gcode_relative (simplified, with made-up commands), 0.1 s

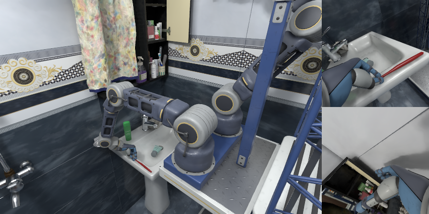R 446 -339 1690, 93 36 -1, 34 -90 -25, 81, tips 13 -10 103, 18 89 104, 3 90 105, -11 90 102. L 604 111 812, -44 0 -90, -1 100 0, 0, tips 14 -33 104, 14 -45 106, 5 -37 57, -8 -34 51. Camera -48 578 1572, 60 -65 -47, -75 -67 -2

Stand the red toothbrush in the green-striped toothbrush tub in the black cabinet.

T2 G91 G1 X0.0 Y-0.6 Z9.1
T2 M100 (middle) 0.0 -0.1 -1.6
